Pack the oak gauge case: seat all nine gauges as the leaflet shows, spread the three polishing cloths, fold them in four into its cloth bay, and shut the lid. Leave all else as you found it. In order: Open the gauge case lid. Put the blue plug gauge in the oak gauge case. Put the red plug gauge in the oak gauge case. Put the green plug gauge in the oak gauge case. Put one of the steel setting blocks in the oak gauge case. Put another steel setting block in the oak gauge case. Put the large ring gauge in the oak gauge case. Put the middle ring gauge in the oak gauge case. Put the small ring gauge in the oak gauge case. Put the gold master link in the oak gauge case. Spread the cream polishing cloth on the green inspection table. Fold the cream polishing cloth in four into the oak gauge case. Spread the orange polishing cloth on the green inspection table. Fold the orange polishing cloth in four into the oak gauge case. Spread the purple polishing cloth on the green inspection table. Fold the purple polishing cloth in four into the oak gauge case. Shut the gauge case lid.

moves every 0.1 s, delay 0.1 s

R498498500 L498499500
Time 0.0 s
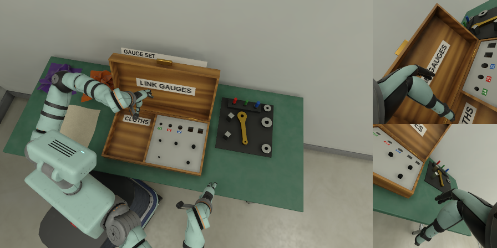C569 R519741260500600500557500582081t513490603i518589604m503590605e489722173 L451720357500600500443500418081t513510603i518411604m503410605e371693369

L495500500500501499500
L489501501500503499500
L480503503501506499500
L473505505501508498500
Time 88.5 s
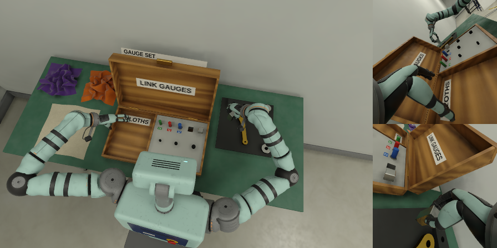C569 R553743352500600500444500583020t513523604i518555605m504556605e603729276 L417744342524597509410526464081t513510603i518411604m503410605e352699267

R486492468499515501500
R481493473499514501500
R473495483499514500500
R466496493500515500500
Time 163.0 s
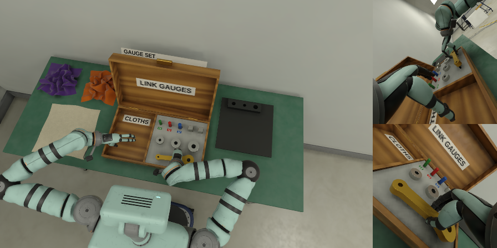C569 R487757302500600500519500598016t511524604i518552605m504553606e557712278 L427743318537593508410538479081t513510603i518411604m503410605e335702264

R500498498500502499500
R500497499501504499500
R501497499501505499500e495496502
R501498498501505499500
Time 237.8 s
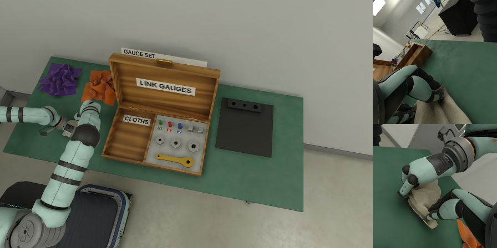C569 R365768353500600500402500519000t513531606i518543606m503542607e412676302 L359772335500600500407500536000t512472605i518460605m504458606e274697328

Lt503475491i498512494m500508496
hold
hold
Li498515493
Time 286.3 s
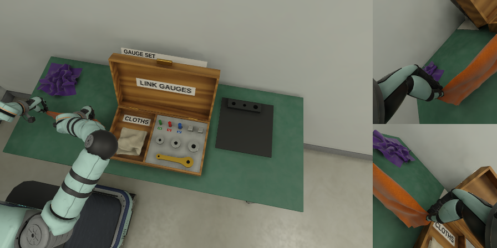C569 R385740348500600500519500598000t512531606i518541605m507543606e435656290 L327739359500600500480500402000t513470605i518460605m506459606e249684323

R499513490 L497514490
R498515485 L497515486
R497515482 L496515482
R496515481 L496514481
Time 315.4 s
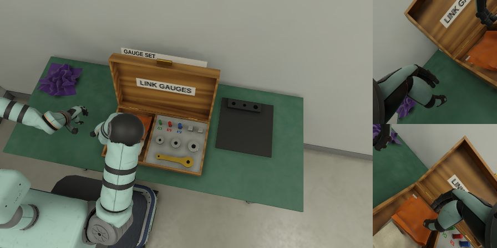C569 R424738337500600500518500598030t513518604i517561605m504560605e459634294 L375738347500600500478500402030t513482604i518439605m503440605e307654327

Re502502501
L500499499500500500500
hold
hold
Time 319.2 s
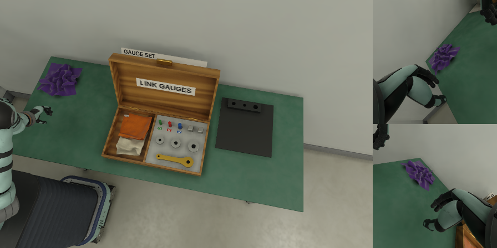C569 R332738347500600500519500598030t513518604i517561605m504560605e367634304 L283738357500600500480500402030t513482604i518439605m503440605e215653337

hold
R501501504500499500500 L501501504500501500500i500501500
R500503510500498500500e508512506 L501504510500502500500t500494499i500504499m500501500
R500506517500497500500e514519509 L500506516500503500500t500498500i500503500
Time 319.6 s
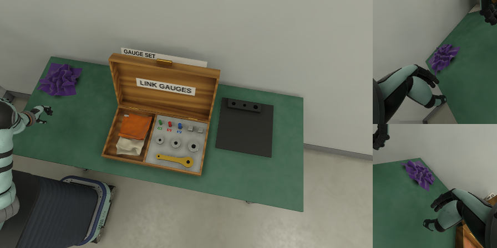C569 R332738348500600500519500598030t513518604i517561605m504560605e367635304 L283738358500600500479500402030t513482604i518439605m503440605e215654338

R501509523500496500500e516524511 L501508521500504500500t500495499i500503499
R501512530501494500500e514529513 L502511527501505500500t501489497i500508498m500504499
R502514535501494501500 L503513531501506500500t500500501i500501500m500500501
R502515537501493501500 L503514533500506500500t500495499i500504499m500502499
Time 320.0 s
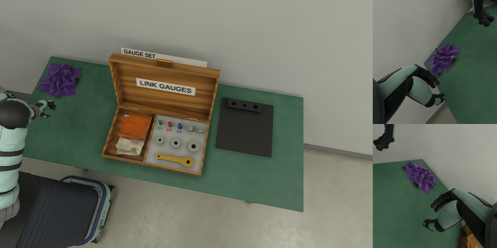C569 R332743359501600499513501599030t513518604i517561605m504560605e373644309 L283743368500600500474500404021t513476603i518444604m503441605e214658339

R501514537501493500500 L502515534500506500500t499506502i500496502m500500501
R500514536501493500500e498529513 L501515534501506499500i500497501
R500514537501493500500e500532512 L501514533501506499500
R501514537501493500500e493529513 L503513533501506500500
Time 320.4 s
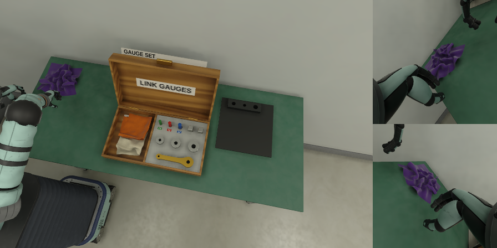C569 R332750375500600499502501600030t513518604i517561605m504560605e372655314 L284750383500600499465499406021t513477604i518444605m503442605e216666342

R501514537502493501500e491533512 L503514534501506500500
R501515537502493501500e492538511 L502515534501506500500
R502514536501494500500e491539508 L503513533501506499500
R502511530501495500500e489536507 L502511526501505499500
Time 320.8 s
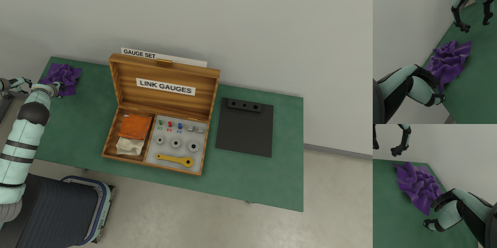C569 R332757392500600499492501600030t513518604i517561605m504560605e369669319 L285757399499600500456499410024t512479605i518443605m503442606e222672344

R501508522502496500500 L502507519501503500500
R500504513502497500500 L501503512501502500500
R500501506 L501501506
R500500501
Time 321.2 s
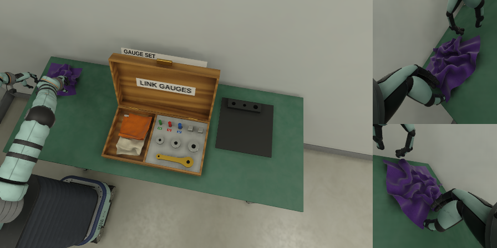C569 R333761403500600500486500599030t513518604i517561605m504560605e366681321 L286761408500600500451500413024t512479605i518443605m503442606e227678346

hold
hold
hold
hold
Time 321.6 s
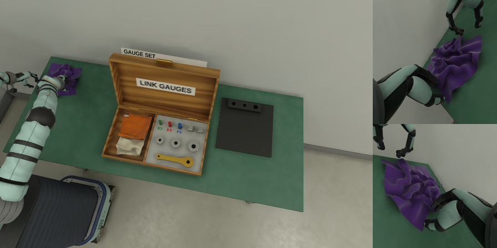C569 R333762404500600500485500599030t513518604i517561605m504560605e365683321 L286762409500600500451500413024t512479605i518443605m503442606e228679346

hold
R499497497 L499498497
hold
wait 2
R500500499 L500500499500499500500t500501500i500499500m500499500
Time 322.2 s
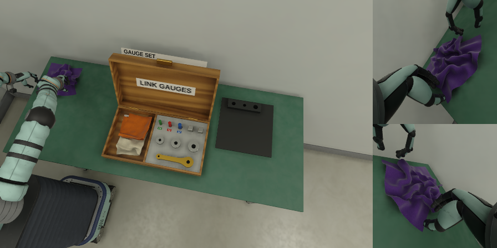C569 R333761404500600500485500599030t513518604i517561605m504560605e365682321 L286761409500600500451500413024t512479605i518443605m503442606e228679346

R500503500 L501502499500498500500
R500505500 L501503499500496500500
R500507501 L501504498500495500500e509502501
R499509502 L502506498500493500500
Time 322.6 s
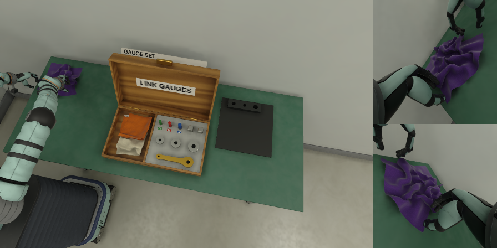C569 R333763404500600500485500599030t513518604i517561605m504560605e364684322 L286763409500600500454500411025t512479605i518442605m503441606e228680346

R499510502 L502508499500492500500
R499511501 L502510499500493500500
R500511500 L501511499501494500500
R500510498 L501511500
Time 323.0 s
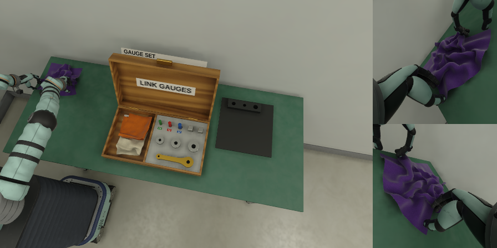C569 R332768406500600500485500599030t513518604i517561605m504560605e362691322 L287767409500600499464500407025t512479605i518442605m503441606e232682346

R500507498 L501510500
R500503498 L500507499
R500501497 L500503498
L500501498
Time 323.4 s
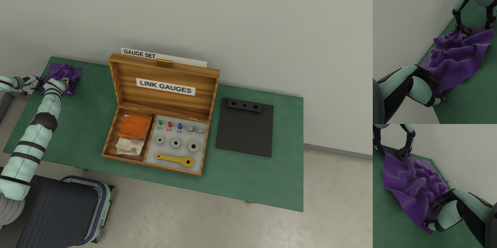C569 R332772406500600500485500599030t513518604i517561605m504560605e360695321 L287772410500600500467500406025t512479605i518442605m503441606e234686346

hold
L500498498
R500498498
hold
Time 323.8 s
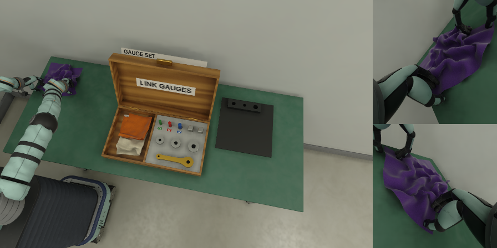C569 R332773406500600500485500599030t513518604i517561605m504560605e360695321 L287773410500600500466500406025t512479605i518442605m503441606e234686346

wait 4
R500498497
hold
hold
Rt500503500i500497500m500498500 L500499498t500496500i500503500m500503500
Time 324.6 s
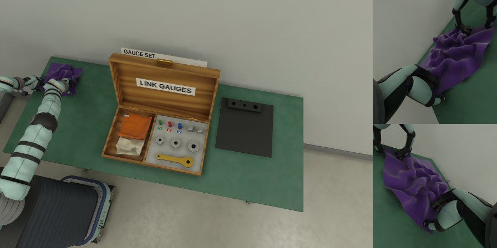C569 R332773406500600500485500599030t513518604i517561605m504560605e360695321 L287773410500600500466500406025t512479605i518442605m503441606e234686346

R500499498t500505500i500495500m500496500 L500500499t500494500i500505500m500506500
Rm500496500 Li500505500
Rt500504500i500495500m500496500 Lt500495500i500506500m500505500
R500498499t500504500i500495500m500496500 Lt500495500i500505500m500505500
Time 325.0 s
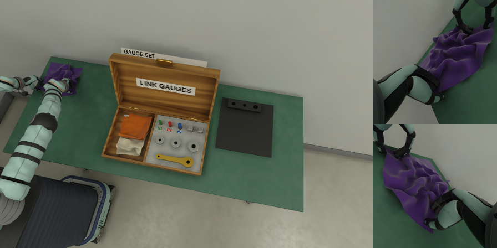C569 R332773406500600500485500599022t513522604i517556605m504557605e360696321 L287773410500600501466501406015t512474605i518446605m503447605e234687346

Rt500504500i500495500m500496500 Lt500495500i500506500m500505500
R500498499t500504500i500495500m500496500 L500499499t500495500i500506500m500505500
R500498499t500504500i500495500m500495500 Lt500495500i500506500m500505500
Rt500504500i500495500 Lt500495500i500506500m500505500
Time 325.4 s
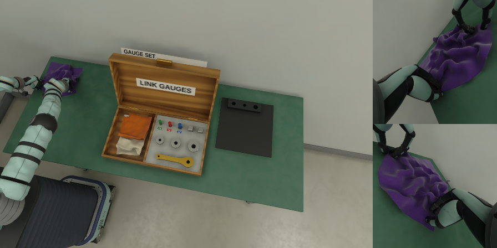C569 R332773407500600500485500599013t513526604i517551605m504552605e359696321 L287773410500600501466501406004t512469605i518453606m503452605e234687346

Rt500504500i500494500m500495500 Lt500495500i500506499m500505500
Rt500504500i500494500m500495500 Lt500493499i500507498m500506499
Rt500504500i500494499m500495500 Lm500506499
Rt500505500i500493498m500495500 Lt500495498i499502499m500503499
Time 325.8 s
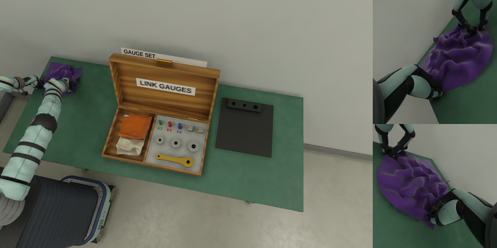C569 R332773407500600500485500599003t513531605i517545606m504546605e359697321 L287773410500600501466501406000t512467606i519457606m503456606e234687346

Rt500505500m500495500 Lt501486495i498508497m501505497
Rt500506500m500495500 Lt502477491i498514494m501507496
Rt500502499m500494499 Lt503471487i498518492m501509495
Rt501510497m500496498 Li499518491
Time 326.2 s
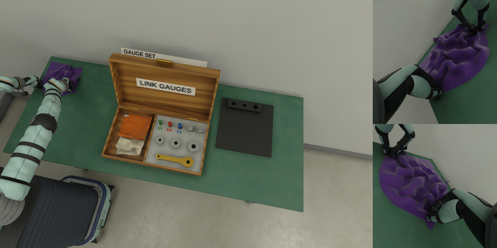C569 R332773407500600500485500599000t513531606i518543606m503543606e359697321 L287773410500600501466501406000t511464605i516457606m504458605e234687346

Rt502520492i499489495m500494496
Rt503528488i498483493m501492495 Lm500510495
Rt503529487i497483492m501491495
Li499505497
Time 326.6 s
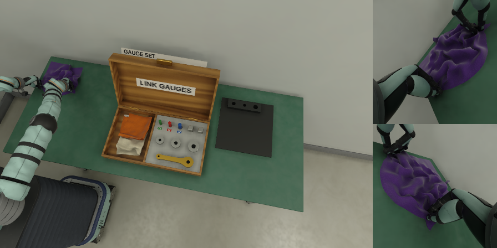C569 R332773407500600500485500599000t513532605i518542605m504542606e359697321 L287773410500600501466501406000t508461604i517469601m503455606e234687346

hold
R500498498 L500499498
R501494497500501500500t503529487i497483492 L500495498500499500500
R502488495500503500500 L500489497t507478489
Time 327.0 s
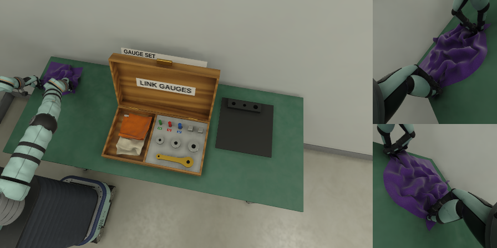C569 R332773407500600500485500599000t513532605i519541605m503542606e359697321 L287772410500600500467500406000t509459603i517468601m502455607e234687346

R503482492500504500500 L501483495500499500500
R503479490500505500500e505473501 L501479495500498500500
R504479490500505500500m501490495 L500479495
R503482492500504500500 L501482495500499500500
